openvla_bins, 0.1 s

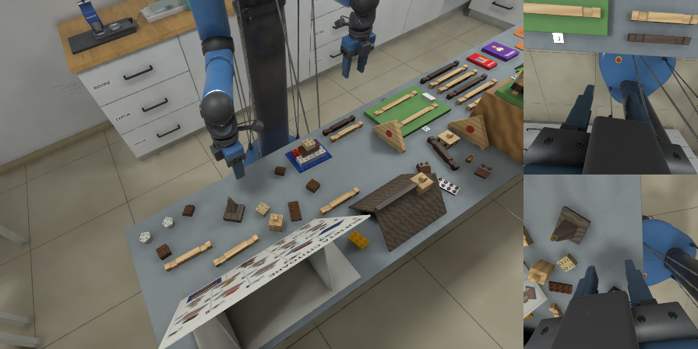R -76 -18 821, 11 59 80, -51 -66 55, 43. L 315 -358 971, 10 59 80, -92 37 -15, 50. Base. Camera 750, -11 -59 -80

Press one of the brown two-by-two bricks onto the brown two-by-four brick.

113 139 123 128 127 127 118 128 128 128 128 128 128 135 128 128 128
